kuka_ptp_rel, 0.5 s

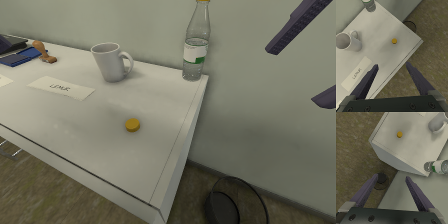R joints 81 32 -73 100 -89 88 -49, 348 -52 168, 1 28 -96, 90 41 13, 80. L joints -18 61 43 144 -88 106 -4, 220 274 177, 24 -23 -94, -69 -73 0, 80. Torso joints 546. Camera 173 31 231, 63 26 -73, 39 -92 0

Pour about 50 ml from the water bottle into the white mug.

L: PTP_REL {A1 8.00, A2 11.52, A3 -19.48, A4 -2.15, A5 -5.32, A6 -15.83, A7 8.78}
